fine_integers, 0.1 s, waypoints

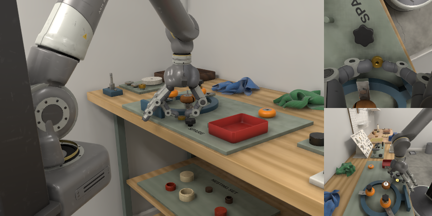R 570 -88 28, -2 5 -100, -41 91 5, 18, tips 0 -23 158, 30 115 165, 0 18 160, -30 114 165. Base. Camera -459 -531 390, 86 43 -28, 43 -90 -6
56973,-8841,2757,6545,-30593,-803,1791,0,-2313,15765,3034,11503,16480,0,1808,16014,-3034,11428,16485,0,0,0

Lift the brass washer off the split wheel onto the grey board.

56951,-8811,2172,6521,-30562,-815,1440,0,-2188,15679,3034,11558,16439,0,1584,15881,-3034,11433,16489,87,0,-1
